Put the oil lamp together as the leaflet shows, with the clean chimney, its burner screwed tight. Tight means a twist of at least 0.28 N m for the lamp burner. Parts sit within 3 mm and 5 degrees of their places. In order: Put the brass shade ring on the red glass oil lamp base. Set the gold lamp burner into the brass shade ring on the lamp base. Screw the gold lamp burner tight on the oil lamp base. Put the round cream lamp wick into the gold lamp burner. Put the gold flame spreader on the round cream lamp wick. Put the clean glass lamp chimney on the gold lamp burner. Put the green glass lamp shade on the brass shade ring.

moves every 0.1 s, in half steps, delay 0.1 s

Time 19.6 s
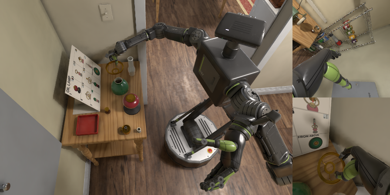C557 R436772507498600497437501577047t515516625i524577625m506578625r490540566l479539560e522714523 L539631282403498478480462590096t515512623i521394624m504394625r487393622l472396602e623679291

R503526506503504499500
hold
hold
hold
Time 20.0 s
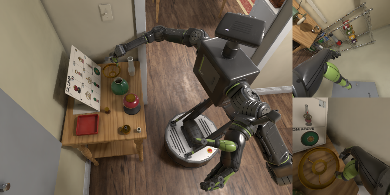C557 R436779510500600500440500580047t515516625i524577625m506578625r490540566l479539560e521717521 L539631282403498478480462590096t515512623i521394624m504394625r487393622l472396602e623679291

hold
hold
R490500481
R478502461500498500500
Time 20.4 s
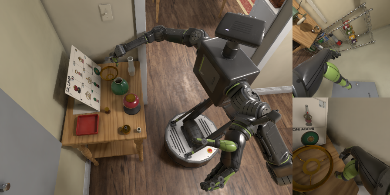C557 R436779509500600500440500580047t515516625i524577625m506578625r490540566l479539560e520717520 L540631282403498478480462590096t515512623i521394624m504394625r487393622l472396602e623679291

R467504442500496500500
R463508433500496500500e464508440
R467516438499496502500
R473526452
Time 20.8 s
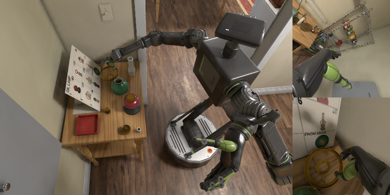C557 R429781498501600500438501579047t515516625i524577625m506578625r490540566l479539560e514719510 L539631282403498478480462590096t515512623i521394624m504394625r487393622l472396602e623679291

R486538475
R497548492
R504548502
R503540504t500495500i500506500m500505500
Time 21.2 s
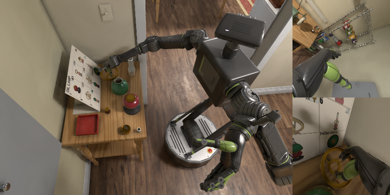C557 R425791491500600500438500578047t515516625i524577625m506578625r490540566l479539560e511724500 L540631282403498478480462590096t515512623i521394624m504394625r487393622l472396602e623680291

R502520501t500483500i500518500m500517500
R502504501t500473499i500527499m500527500
Rt500478498
Rm500513499
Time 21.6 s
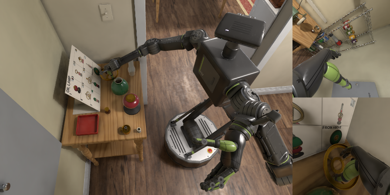C557 R425795491500600500438500578080t515500625i524596626m506594626r490540566l479539560e511725499 L540631282403498478480462590096t515512623i521394624m504394625r487393622l472396602e623680291

Rt501489497m500512498
R502498501t501487496m500514497
Rt502484495m500515496
Rt502483495m500517496
Rt502479493m500519495
Rt503477493m499521495
Rt503477492m499522494
